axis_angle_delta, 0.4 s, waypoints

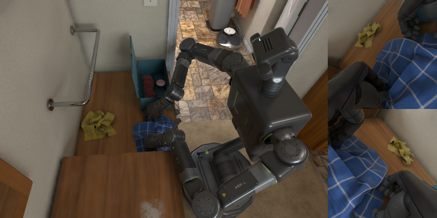R 422 -243 15, 0 -7 -100, 100 4 0, 37, tips 15 20 125, 21 73 125, 4 72 125, -12 72 121, -27 74 109. L 460 -71 17, 0 0 -100, -82 57 0, 0, tips 14 -39 125, 17 -53 126, 2 -48 126, -13 -47 121, -28 -49 109. Base. Camera 552 433 1021, -15 -58 -80, -98 21 3

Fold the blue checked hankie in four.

right position: -0.1 0.0 -0.3; rotation: -0.41 0.91 0.08 0.3; gripper: 2.5; thumb: 0.0 0.7 0.0; index: 0.0 -0.6 0.0; middle: 0.0 -0.7 0.0; ring: 0.0 -0.7 0.0; little: 0.0 -0.7 0.0
left position: 0.0 0.0 -0.1; rotation: 0.95 -0.22 0.22 0.1; gripper: 0.0; thumb: 0.4 -2.8 -1.3; index: 0.3 1.6 -0.6; middle: 0.2 0.8 -0.4; ring: 0.0 0.0 0.0; little: 0.0 0.0 0.0
base: 0.0 0.0 0.0
